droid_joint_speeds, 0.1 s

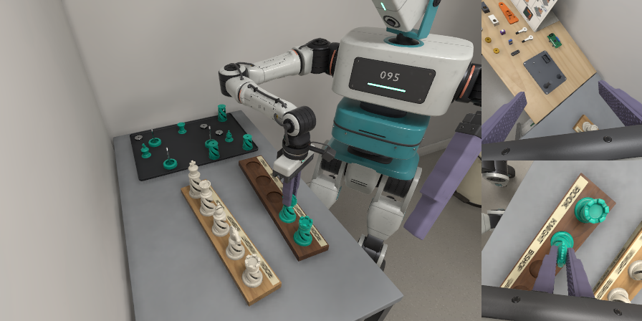R joints 84 35 -87 104 85 -91 -14, 440 -132 897, 0 0 -100, 99 -12 0, 16. L joints 116 23 -87 50 92 -81 59, 701 186 1220, 55 -14 -82, 38 -84 40, 128. Torso joints 352. Camera 1008 80 1506, -65 -44 -62, -55 84 -1

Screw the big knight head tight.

[-0.08, 0.00, 0.06, -0.02, -0.05, -0.03, 1.47, 1.00, 0.00, -0.01, 0.00, -0.02, 0.00, 0.00, -0.01, 0.00, 0.000]
